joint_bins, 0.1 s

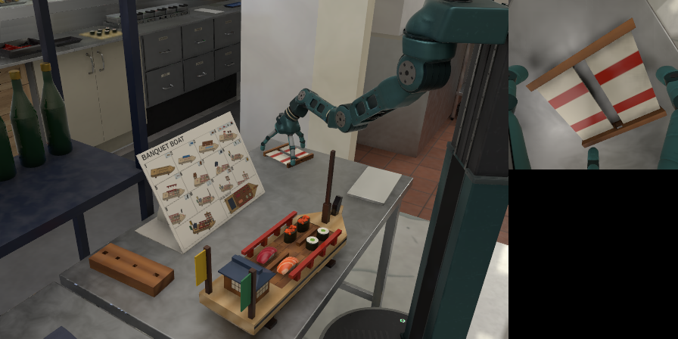R joints 60 44 49 30 -66 128, 407 -474 22, 0 0 -100, -97 26 0, 148, tips 0 -96 144, 82 47 145, -82 47 146. Torso joints 664. Base. Camera 449 1231 831, 4 -89 -46, -100 -6 2

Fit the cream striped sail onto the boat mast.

128 128 126 129 130 127 255 128 131 129 125 126 131 131 125 131 128 128 128 128
